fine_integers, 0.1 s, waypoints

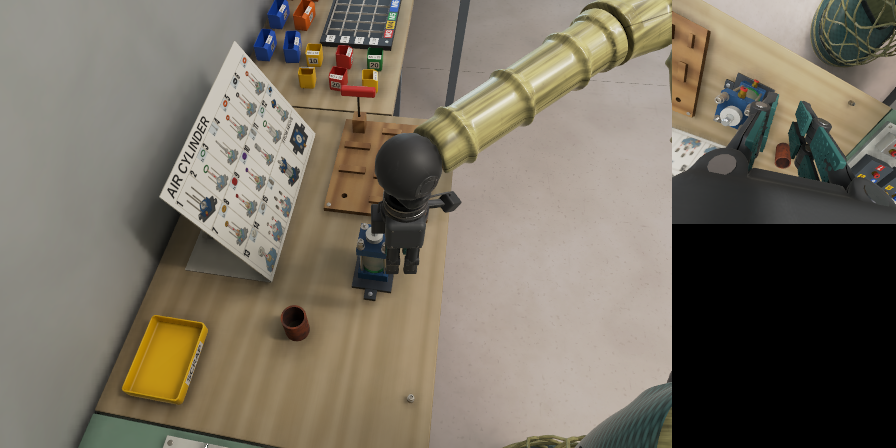R 571 -128 182, 0 0 -100, -49 87 0, 26. Base. Camera 403 276 921, 33 -46 -83, -86 -51 -7
57139,-12849,18210,-7890,30390,-49,2584,0,0,0

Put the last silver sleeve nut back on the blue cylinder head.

52386,-4198,18199,-6491,30777,34,2584,32,5,8
